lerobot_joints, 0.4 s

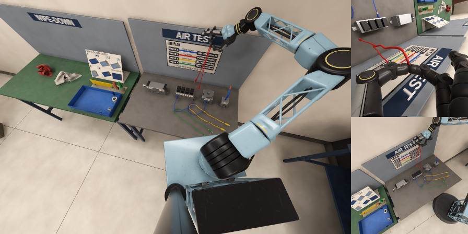R joints 67 69 80 84 -28 55 -54, 831 -175 536, 35 63 -69, 46 53 71, 0, tips 0 -13 160, 30 95 176, 0 5 161, -30 94 176. Torso joints 811. Camera 2 195 1092, 45 -6 -89, -13 -99 0
{"j1.pos": 67.4, "j2.pos": 69.5, "j3.pos": 80.2, "j4.pos": 84.1, "j5.pos": -28.2, "j6.pos": 55.5, "j7.pos": -54.4, "grip.pos": 0, "thumb_x.pos": 0.0, "thumb_y.pos": -13.3, "thumb_z.pos": 159.6, "index_x.pos": 30.3, "index_y.pos": 94.8, "index_z.pos": 176.0, "middle_x.pos": 0.0, "middle_y.pos": 5.3, "middle_z.pos": 161.2, "ring_x.pos": -30.3, "ring_y.pos": 94.2, "ring_z.pos": 176.3, "t1.pos": 810.8}

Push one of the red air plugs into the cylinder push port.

{"j1.pos": 71.7, "j2.pos": 70.2, "j3.pos": 85.0, "j4.pos": 85.9, "j5.pos": -26.2, "j6.pos": 57.4, "j7.pos": -58.0, "grip.pos": 0, "thumb_x.pos": 0.0, "thumb_y.pos": 4.7, "thumb_z.pos": 146.5, "index_x.pos": 30.3, "index_y.pos": 94.5, "index_z.pos": 175.8, "middle_x.pos": 0.0, "middle_y.pos": -20.4, "middle_z.pos": 141.2, "ring_x.pos": -30.3, "ring_y.pos": 94.8, "ring_z.pos": 176.3, "t1.pos": 810.8}
